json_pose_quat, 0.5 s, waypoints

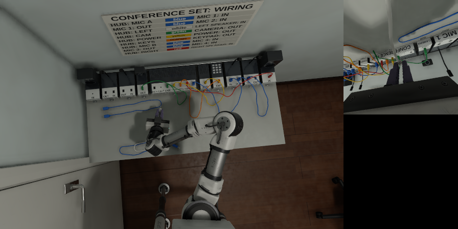R 661 179 110, 80 -5 -59, 6 100 0, 10. Base. Camera 489 109 1319, 13 1 -99, 4 -100 0
{"arm": {"position": [0.661, 0.179, 0.110], "rotation": [0.450, 0.030, 0.892, -0.013], "gripper": 0.010}, "base": [0.000, 0.000, 0.000]}

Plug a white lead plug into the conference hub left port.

{"arm": {"position": [0.633, 0.204, 0.300], "rotation": [0.453, -0.105, 0.883, 0.064], "gripper": 0.000}}
